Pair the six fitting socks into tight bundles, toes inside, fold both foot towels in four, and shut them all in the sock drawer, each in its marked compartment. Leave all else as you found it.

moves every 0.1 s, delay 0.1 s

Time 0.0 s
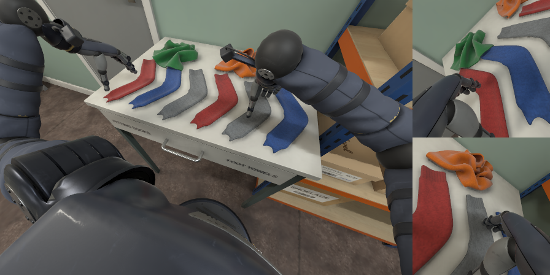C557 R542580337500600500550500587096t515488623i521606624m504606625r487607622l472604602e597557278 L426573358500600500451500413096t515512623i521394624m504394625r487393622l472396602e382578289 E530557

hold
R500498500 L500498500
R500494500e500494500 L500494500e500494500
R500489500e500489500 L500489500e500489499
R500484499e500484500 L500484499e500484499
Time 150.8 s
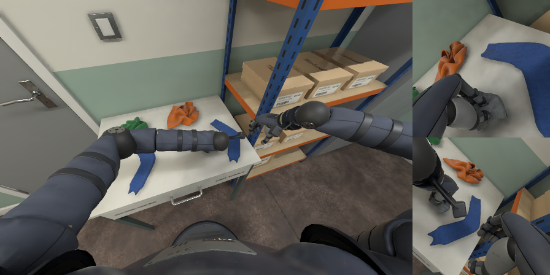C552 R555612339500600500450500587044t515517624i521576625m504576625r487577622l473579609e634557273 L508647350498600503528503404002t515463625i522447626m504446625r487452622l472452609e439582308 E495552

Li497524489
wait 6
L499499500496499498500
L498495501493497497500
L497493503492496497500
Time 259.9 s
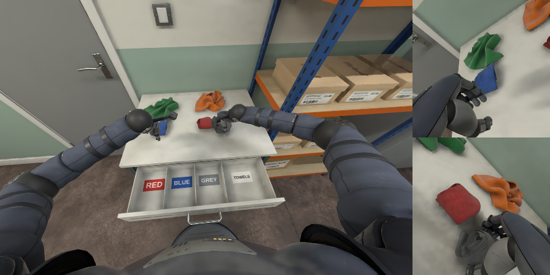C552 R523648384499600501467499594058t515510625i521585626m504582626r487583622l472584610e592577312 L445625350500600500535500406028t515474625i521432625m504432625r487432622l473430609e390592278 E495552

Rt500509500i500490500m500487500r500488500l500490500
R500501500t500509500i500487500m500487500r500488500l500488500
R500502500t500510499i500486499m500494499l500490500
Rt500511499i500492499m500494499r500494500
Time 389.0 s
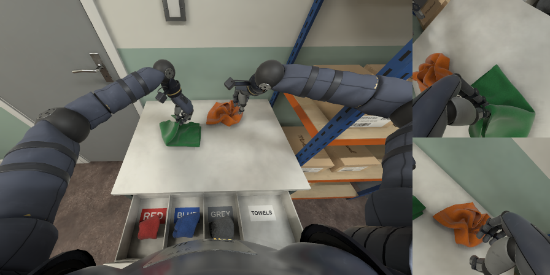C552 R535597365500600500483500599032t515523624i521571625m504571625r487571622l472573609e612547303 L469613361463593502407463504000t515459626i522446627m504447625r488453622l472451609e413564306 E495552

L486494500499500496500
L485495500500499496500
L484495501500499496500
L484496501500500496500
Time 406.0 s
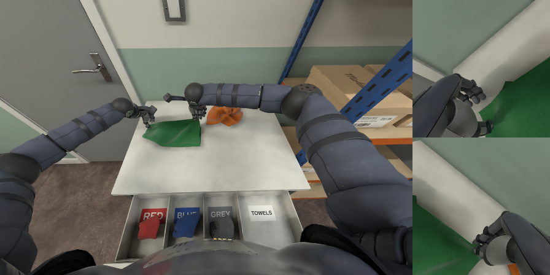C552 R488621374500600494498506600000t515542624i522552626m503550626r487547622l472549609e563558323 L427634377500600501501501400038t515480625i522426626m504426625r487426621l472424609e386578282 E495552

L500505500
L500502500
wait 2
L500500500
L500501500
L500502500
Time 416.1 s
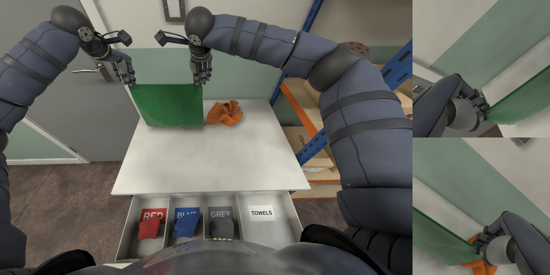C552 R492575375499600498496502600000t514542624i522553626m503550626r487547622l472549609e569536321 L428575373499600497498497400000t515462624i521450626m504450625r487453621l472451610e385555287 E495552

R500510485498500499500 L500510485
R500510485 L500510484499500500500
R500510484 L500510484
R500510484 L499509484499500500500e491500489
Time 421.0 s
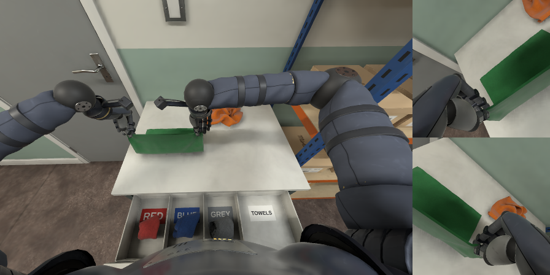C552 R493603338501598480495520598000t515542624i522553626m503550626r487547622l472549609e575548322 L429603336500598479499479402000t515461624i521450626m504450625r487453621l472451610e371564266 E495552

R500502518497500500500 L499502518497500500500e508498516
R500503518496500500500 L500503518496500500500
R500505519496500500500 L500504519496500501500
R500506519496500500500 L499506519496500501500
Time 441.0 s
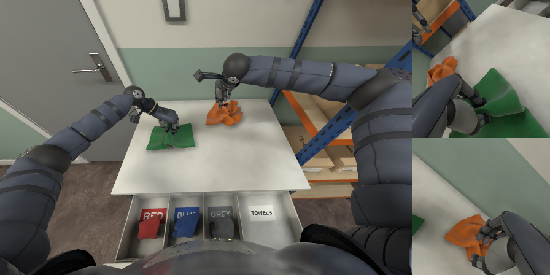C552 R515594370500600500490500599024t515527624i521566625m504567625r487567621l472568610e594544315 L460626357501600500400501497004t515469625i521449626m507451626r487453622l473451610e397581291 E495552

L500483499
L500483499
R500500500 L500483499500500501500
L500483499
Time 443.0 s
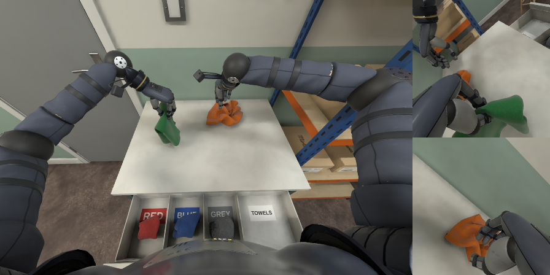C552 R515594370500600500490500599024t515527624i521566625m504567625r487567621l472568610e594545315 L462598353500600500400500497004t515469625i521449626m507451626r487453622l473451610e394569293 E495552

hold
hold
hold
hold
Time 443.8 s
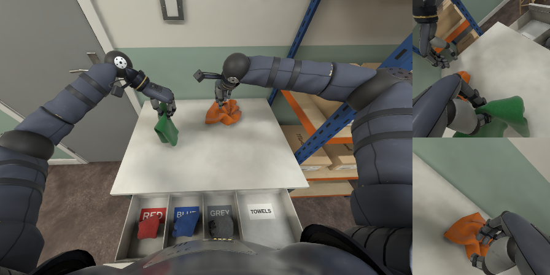C552 R516595369501600499490501599024t515527624i521566625m504567625r487567621l472568610e596544310 L462599353500600499400500497004t515469625i521449626m507451626r487453622l473451610e397569292 E495552

R505496494 B449503440
B444503435
L500498498 B444503435
L498501501 B448503439
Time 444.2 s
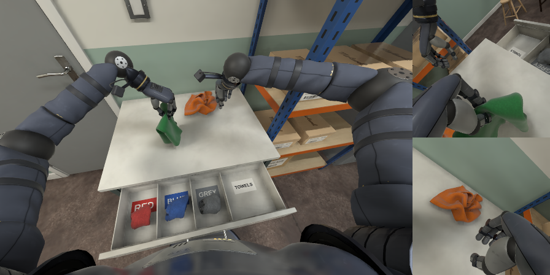C552 R516594370500600500490500599024t515527624i521566625m504567625r487567621l472568610e596545310 L462598354500600500400500497004t516469625i521449626m507451626r487453622l473451610e396569294 E495552

B455502447
B466501461
B480501477
R497502502 L497501502
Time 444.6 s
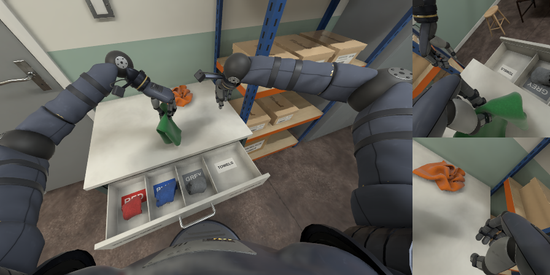C552 R515594370500600500490500599024t515527624i521566625m504567625r487567621l472568610e594545315 L462597354500600500400500497004t517469625i521449626m507451626r487453622l473451610e395569295 E495552

R496503504499500500500 L496503504
hold
hold
hold
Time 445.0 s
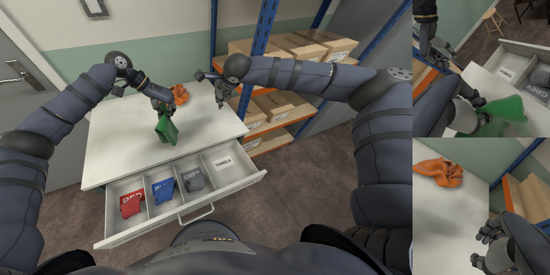C552 R515595370500600500490500599024t515527624i521566625m504567625r487567621l472568610e594545315 L462598353500600499400500497004t517469625i521449626m507451626r487453622l473451610e395569293 E495552

L501498498
hold
hold
hold
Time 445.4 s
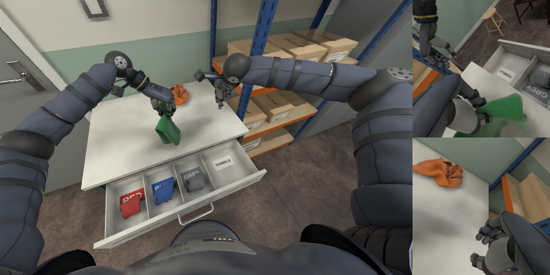C552 R515595370500600500490500599024t515527624i521566625m504567625r487567621l472568610e594545315 L462598353500600500400500497004t517469625i521449626m507451626r487453622l473451610e395569293 E495552

hold
hold
hold
hold
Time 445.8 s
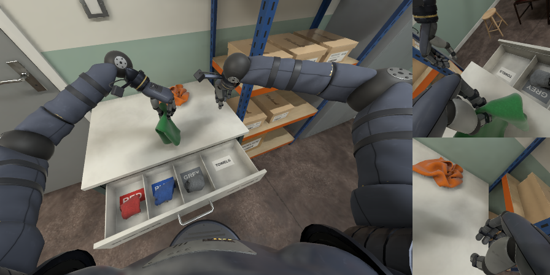C552 R515594370500600500490500599024t515527624i521566625m504567625r487567621l472568610e594545315 L462598353500600500400500497004t517469625i521449626m507451626r487453622l473451610e394569294 E495552

hold
hold
hold
hold
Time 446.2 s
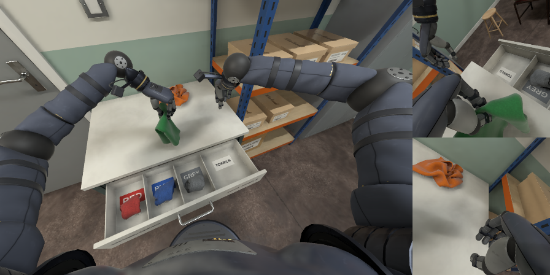C552 R515595370500600500490500599024t515527624i521566625m504567625r487567621l472568610e594545315 L462598353500600500400500497004t517469625i521449626m507451626r487453622l473451610e395569294 E495552

hold
hold
hold
hold
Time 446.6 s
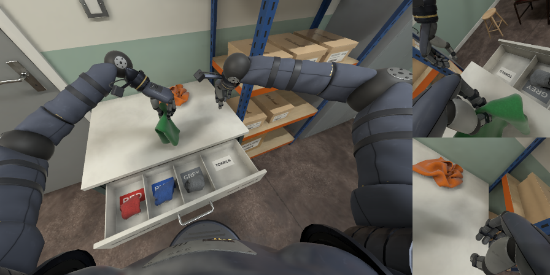C552 R515595370500600500490500599024t515527624i521566625m504567625r487567621l472568610e594545315 L462598353500600500400500497004t517469625i521449626m507451626r487453622l473451610e395569294 E495552

hold
hold
hold
hold
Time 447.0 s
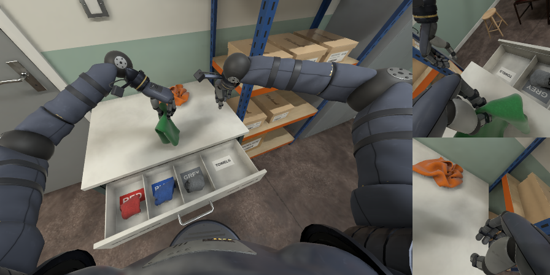C552 R515595370500600500490500599024t515527624i521566625m504567625r487567621l472568610e594545315 L462598353500600500400500497004t517469625i521449626m507451626r487453622l473451610e395569294 E495552

hold
hold
hold
hold
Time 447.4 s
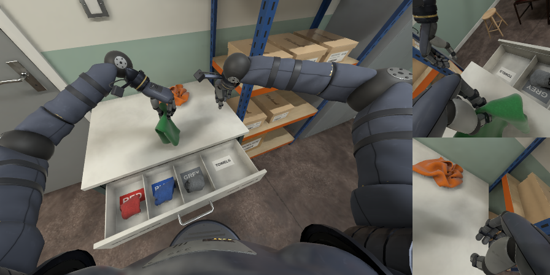C552 R515595370500600500490500599024t515527624i521566625m504567625r487567621l472568610e594545315 L462598353500600500400500497004t517469625i521449626m507451626r487453622l473451610e395569294 E495552

hold
hold
hold
hold
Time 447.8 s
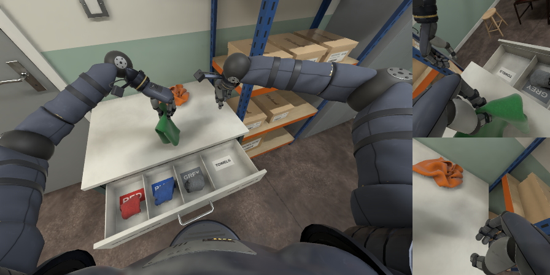C552 R515595370500600500490500599024t515527624i521566625m504567625r487567621l472568610e594545315 L462598353500600500400500497004t517469625i521449626m507451626r487453622l473451610e395569294 E495552

hold
hold
hold
hold
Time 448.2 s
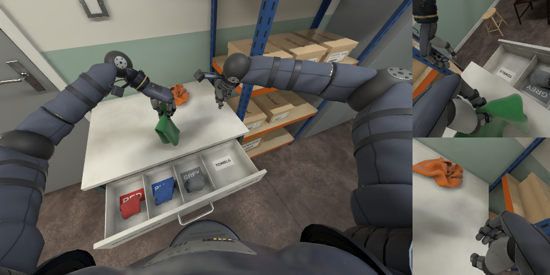C552 R515595370500600500490500599024t515527624i521566625m504567625r487567621l472568610e594545315 L462598353500600500400500497004t517469625i521449626m507451626r487453622l473451610e395569294 E495552

L503500494500499500500
L505500488500498500500
L506500486500497500500
L506499486500497500500
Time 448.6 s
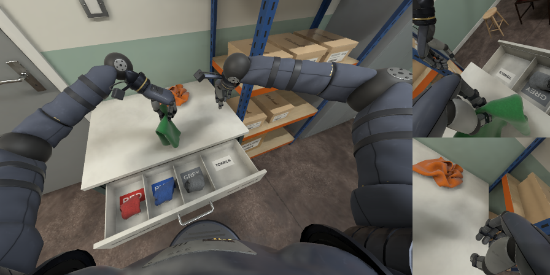C552 R515595370500600500490500599024t515527624i521566625m504567625r487567621l472568610e594545315 L464598349500600500400500494004t517469625i521449626m507451626r487453622l473451610e393570292 E495552

L507500485500497500500
L507500485500497500500
L507501485500497500500
L508501486500497500500
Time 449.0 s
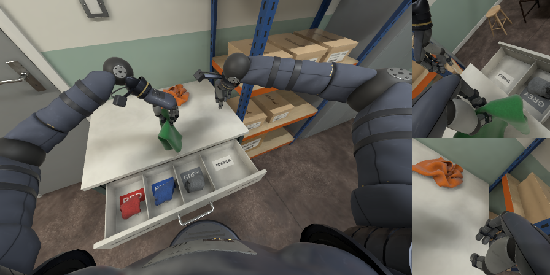C552 R515595370500600500490500599024t515527624i521566625m504567625r487567621l472568610e594545315 L467598343500600500401500489004t516469625i521449626m507451626r487453622l473451610e390571289 E495552

L509500486500497500500
L509500485500497500500
L509501485500497500500
L509501485500496500500
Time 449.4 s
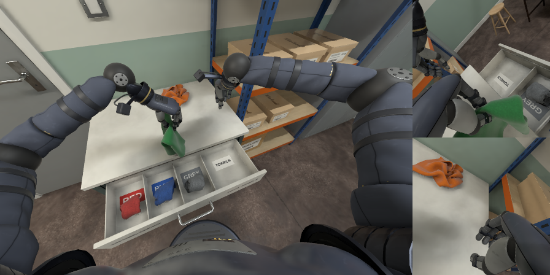C552 R515595370500600500490500599024t515527624i521566625m504567625r487567621l472568610e594545315 L471598337500600500401500484004t516469625i521449626m507451626r487453622l473451610e388572287 E495552

L509501486500496500500
L510501486500497500500
L510502486500496500500
L511502487500496500500
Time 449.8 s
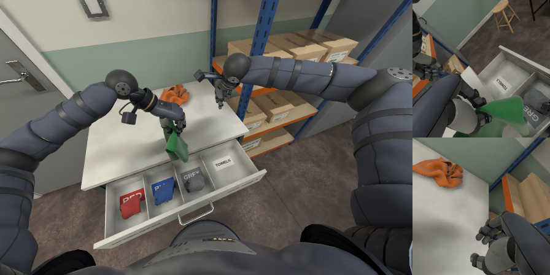C552 R515595370500600500490500599024t515527624i521566625m504567625r487567621l472568610e594545315 L475599330500600500402500479004t516469625i521449626m507451626r487453622l473451610e387572286 E495552

L511504487500497500500e498499499
L511506486500497500500
L512508486500496500500
L513510485500496500500
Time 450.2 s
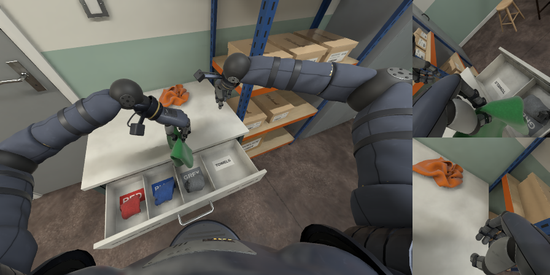C552 R515595370500600500490500599024t515527624i521566625m504567625r487567621l472568610e594545315 L480602325500600500404500473004t516469625i521449626m507451626r487453622l473451610e388573286 E495552

L513512486500497500500
L513514487500497500500
L514515489500496500500
L514516490500496500500
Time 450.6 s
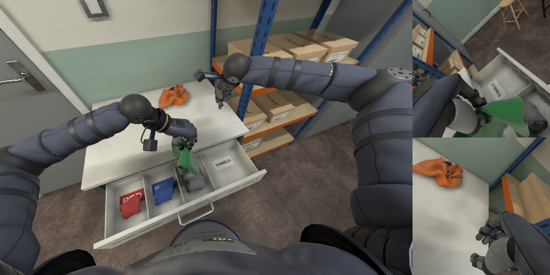C552 R515595370500600500490500599024t515527624i521566625m504567625r487567621l472568610e594545315 L486608319500600501405500468004t515469625i521449626m507451626r487453622l473451610e390577287 E495552

L513516492500497500500
L512515495500497500500
L512515498500497500500
L512515501500497500500
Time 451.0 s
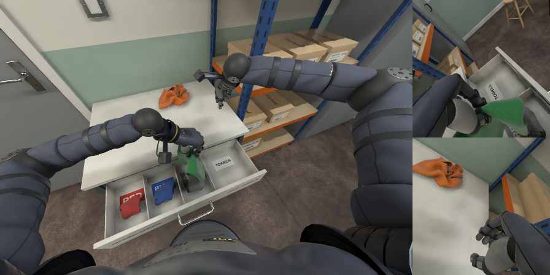C552 R515595370500600500490500599024t515527624i521566625m504567625r487567621l472568610e594545315 L491615317500600500407500464004t515469625i521449626m507451626r487453622l473451610e393581288 E495552

L512514503499498501500
L512514504
L512514504500500501500
L512515504500499501500
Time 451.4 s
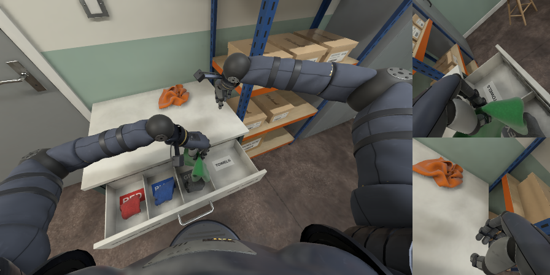C552 R515595370500600500490500599024t515527624i521566625m504567625r487567621l472568610e594545315 L497621318498600499407498462004t515469625i521449626m507451626r487453622l473451610e399585290 E495552

L513514504500499502500
L513514504
L512514505499500501500
L512513505499499501500
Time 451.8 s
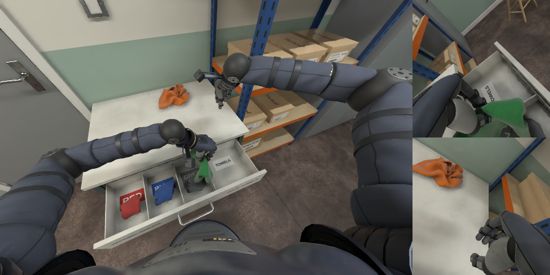C552 R515595370500600500490500599024t515527624i521566625m504567625r487567621l472568610e594545315 L502628320496600498408496462004t515469625i521449626m507451626r487453622l473451610e405588293 E495552

L512512505500499502500
L512512504500500502500
L512511504499500502500
L511510504499500502500
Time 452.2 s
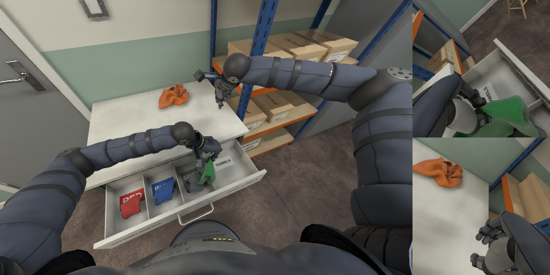C552 R515595370500600500490500599024t515527624i521566625m504567625r487567621l472568610e594545315 L507633322493600497408493461004t515469625i521449626m507451626r487453622l473451610e411591295 E495552

L511510504499500502500
L511510504499500503500
L510509504
L510509505500500502500
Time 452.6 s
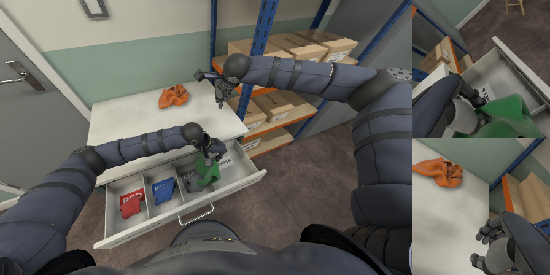C552 R515595370500600500490500599024t515527624i521566625m504567625r487567621l472568610e594545315 L512637324490599496408489462004t515469625i521450626m507451626r487453622l473451610e417592298 E495552

L510509504499499502500
L509507504499499502500
L505504502
hold
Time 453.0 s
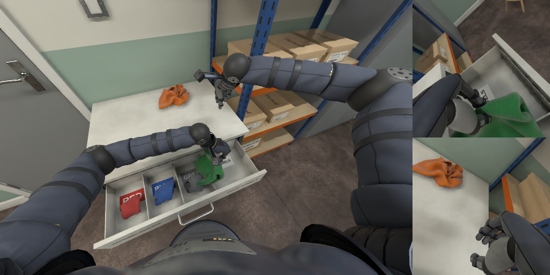C552 R515595370500600500490500599024t515527624i521566625m504567625r487567621l472568610e594545315 L515640326487599494409486461004t515469625i521450626m507451626r487453622l473451610e422593299 E495552

L500500500
hold
hold
hold
hold
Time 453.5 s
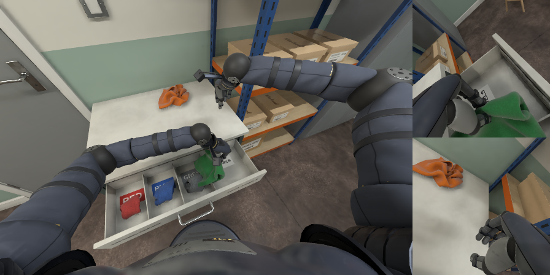C552 R515595370500600500490500599024t515527624i521566625m504567625r487567621l472568610e594545315 L516641326488599495409486461004t515469625i521450626m507451626r487453622l473451610e422593299 E495552

L503502501500500501500
L506504503500500502500
L509505504
L510505504499500502500
